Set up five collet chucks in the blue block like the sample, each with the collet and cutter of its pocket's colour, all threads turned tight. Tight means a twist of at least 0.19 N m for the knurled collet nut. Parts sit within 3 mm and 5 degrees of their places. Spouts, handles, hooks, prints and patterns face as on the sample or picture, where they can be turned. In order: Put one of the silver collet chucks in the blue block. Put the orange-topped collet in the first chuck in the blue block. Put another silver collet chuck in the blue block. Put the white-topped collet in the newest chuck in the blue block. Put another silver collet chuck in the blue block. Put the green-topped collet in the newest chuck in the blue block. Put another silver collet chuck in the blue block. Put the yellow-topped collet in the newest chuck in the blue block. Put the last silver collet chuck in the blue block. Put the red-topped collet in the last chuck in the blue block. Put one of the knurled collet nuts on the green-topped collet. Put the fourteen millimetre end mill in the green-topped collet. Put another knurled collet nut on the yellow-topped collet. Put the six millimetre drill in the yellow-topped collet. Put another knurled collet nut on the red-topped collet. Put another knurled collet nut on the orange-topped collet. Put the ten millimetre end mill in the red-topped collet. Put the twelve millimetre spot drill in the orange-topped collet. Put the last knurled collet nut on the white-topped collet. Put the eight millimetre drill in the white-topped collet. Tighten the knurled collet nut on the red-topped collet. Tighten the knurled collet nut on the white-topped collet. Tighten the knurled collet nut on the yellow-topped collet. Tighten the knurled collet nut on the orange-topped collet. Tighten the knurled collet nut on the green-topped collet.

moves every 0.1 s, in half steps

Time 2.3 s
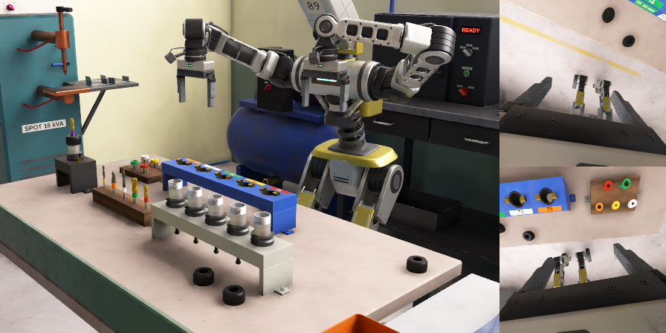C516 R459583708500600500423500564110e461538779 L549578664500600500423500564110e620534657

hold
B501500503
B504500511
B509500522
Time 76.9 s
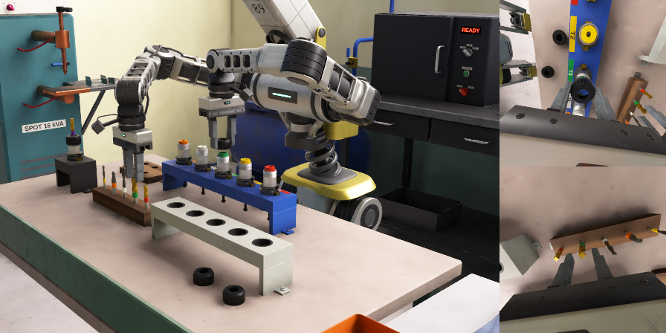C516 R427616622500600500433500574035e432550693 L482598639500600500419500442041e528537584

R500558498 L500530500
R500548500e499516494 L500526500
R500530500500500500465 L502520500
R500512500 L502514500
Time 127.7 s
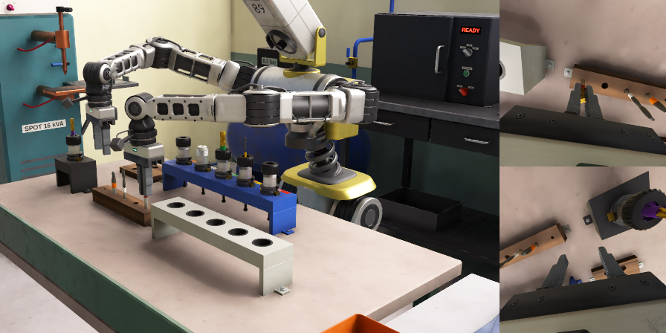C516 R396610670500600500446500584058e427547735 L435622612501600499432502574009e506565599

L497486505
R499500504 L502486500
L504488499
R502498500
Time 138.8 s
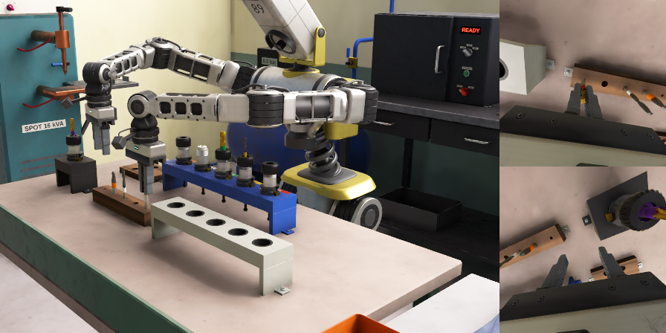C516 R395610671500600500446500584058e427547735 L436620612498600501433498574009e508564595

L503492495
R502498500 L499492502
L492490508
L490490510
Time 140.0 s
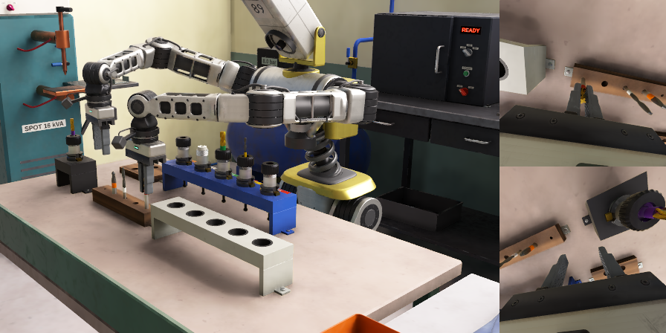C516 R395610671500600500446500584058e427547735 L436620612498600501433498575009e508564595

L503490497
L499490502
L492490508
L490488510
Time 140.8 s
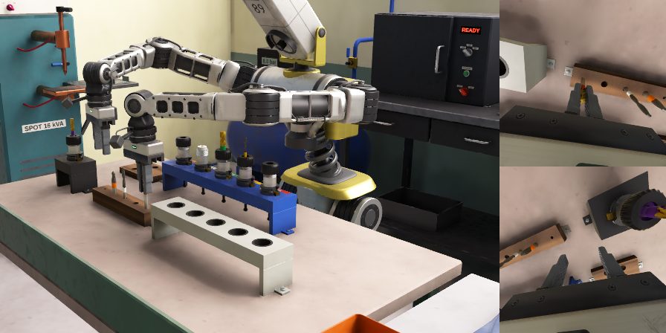C516 R395610671500600500446500584058e427547735 L436620612501600499433502574009e506564599

hold
hold
hold
L500494500498500500510
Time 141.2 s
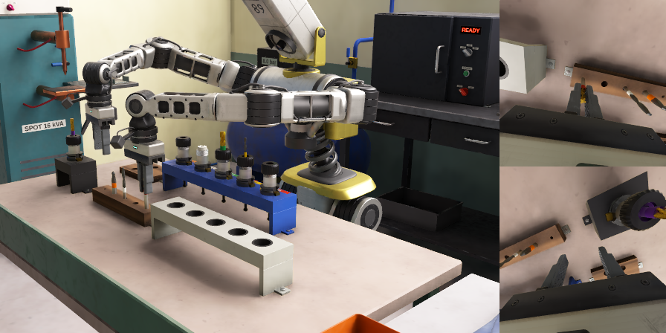C516 R395610671500600500446500584058e427547735 L436620612500600500433500574009e506564597

L500498500498500500506
L500502500
L502512500
L502520500
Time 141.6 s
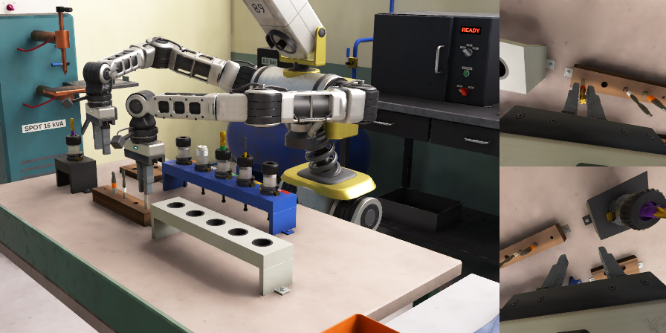C516 R395610671500600500446500584058e427547735 L436621612500600499433500574015e506564598

L502524500
L500518500
L500508500
hold
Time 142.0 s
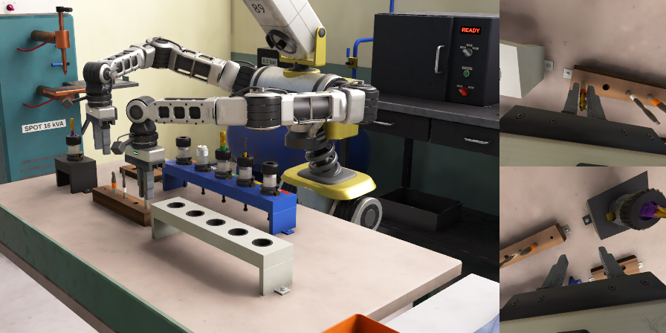C516 R395610671500600500446500584058e427547735 L436624612500600499433501574015e506566598

L500500500500500500485
hold
hold
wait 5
L500492500
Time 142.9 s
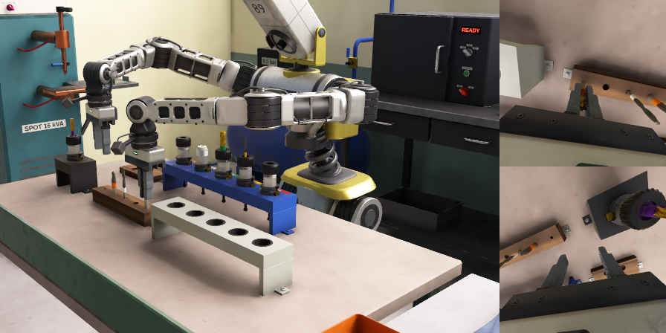C516 R395610671500600500446500584058e427547735 L436624612500600499433500574009e506566598

L500452500
L500412500
L502412500
L502442501
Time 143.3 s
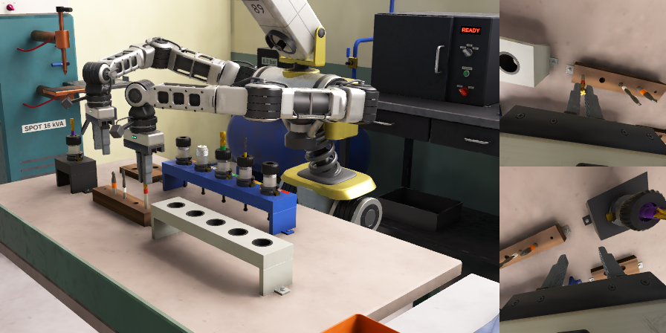C516 R395609671500600500446500584058e427547735 L436613612500600500433500574010e506561598

hold
L500490500500500500500
hold
hold
L500494500500500500510
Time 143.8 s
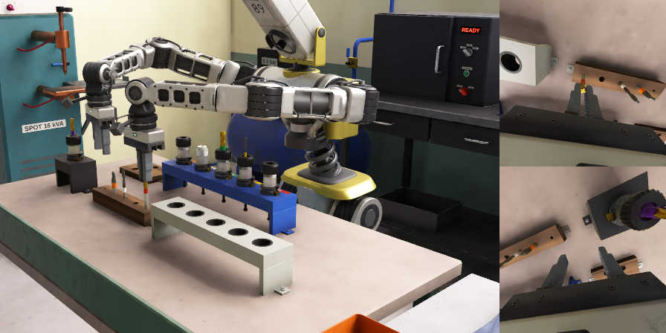C516 R395610671500600500446500584058e427547735 L436612612500600500433500574009e507560598

L500498500500500500506
L502506501
L502516501
L502524500
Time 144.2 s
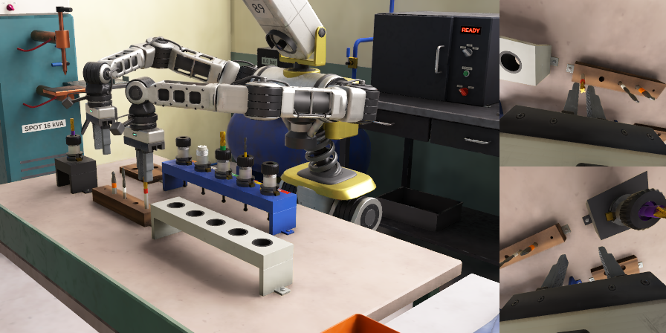C516 R395610671500600500446500584058e427547735 L436613612500600500433500574015e507560598

L500532500
L500536500
L500532500
L500518500
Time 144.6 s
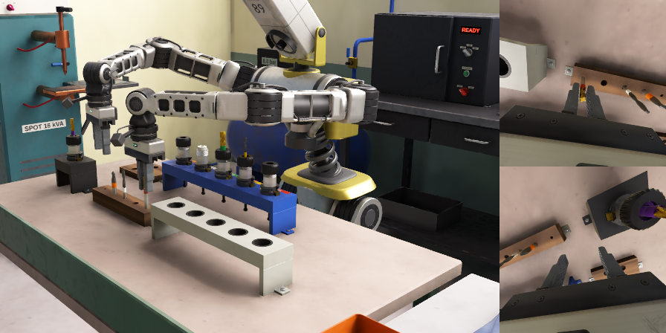C516 R395610671500600500446500584058e427547735 L436620612500600500433500574015e506564598

L500508500
hold
hold
L500500500500500500485
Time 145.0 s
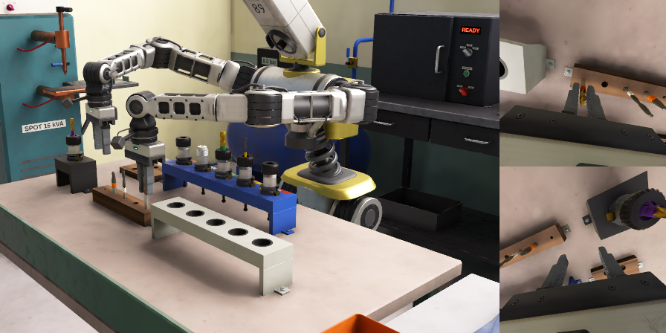C516 R395610671500600500446500584058e427547735 L436621612500600500433500574015e506565597

hold
hold
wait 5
L500494500
L500460500
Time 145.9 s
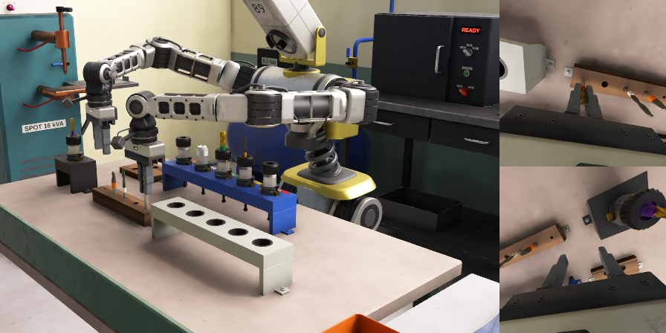C516 R395610671500600500446500584058e427547735 L436621612500600500433500574009e506564597

L500426500
L500422500
hold
hold
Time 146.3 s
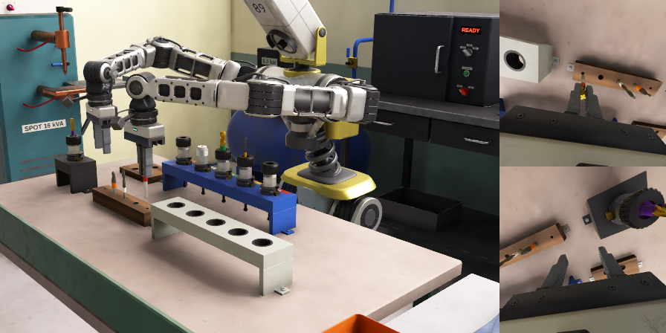C516 R396609671500600500446500584058e427547735 L436609612499600499433500574009e507559598

hold
hold
hold
L500500500
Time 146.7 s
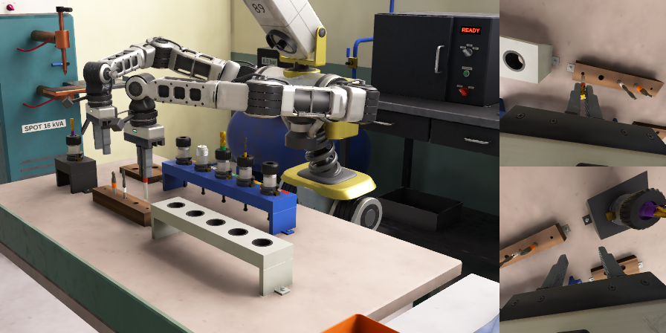C516 R395610671500600500446500584058e427547735 L436610612500600500433500574009e506559598

R500498498500500500475 L502500500
R503490495 L514494499
R507482486 L532486497
R517484465 L560474494e549474446
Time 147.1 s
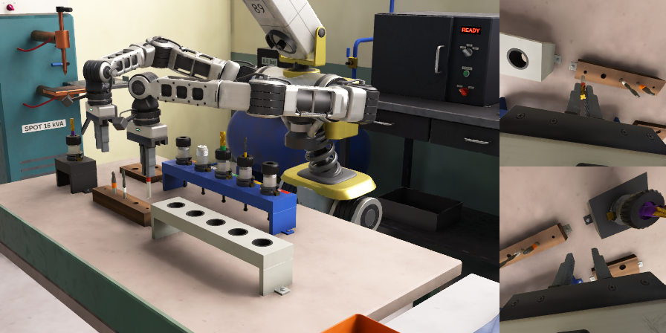C516 R396608669500600500446500584033e427547734 L439609612500600499433500574009e509558595

R528494444 L585464495
R537506428 L601458493
R539516419 L605454494
R538520424 L607454494
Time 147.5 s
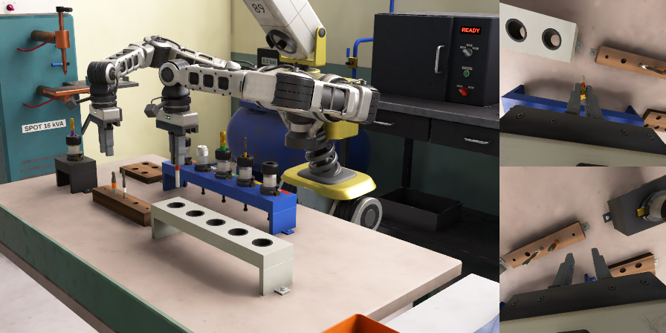C516 R403608655500600500446500584033e427546723 L459600610499600499433500574009e524552581

R534518433e505500441 L607454492
R527514447e507498451 L607454492
R519512459 L607454494
R513508475 L607456494
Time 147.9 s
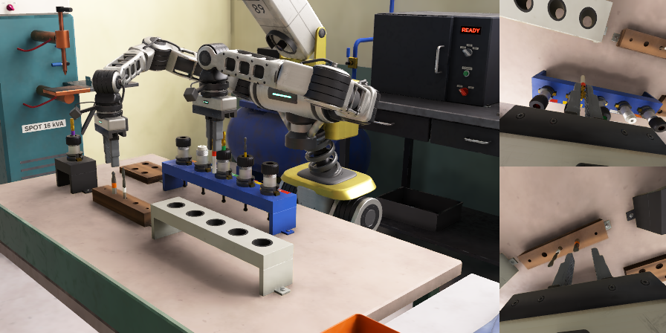C516 R409612643500600500446500584033e428546712 L481591609499600499433500574009e542548572

R507504484 L605456494
R503502493 L601462493
R501500496 L593470495e582492489
L579484496
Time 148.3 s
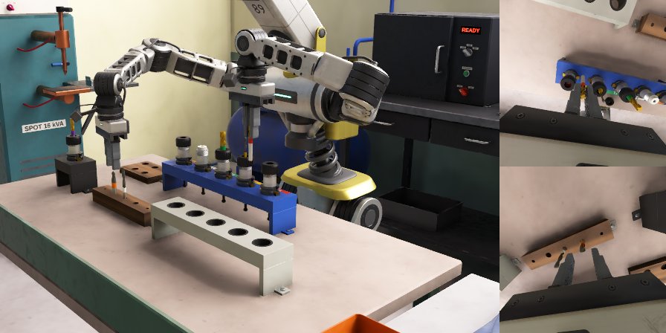C516 R409612641500600500446500584033e428546710 L503583607499600499433500574009e560547568

L561496496
L536506496
L516510498
L506508501
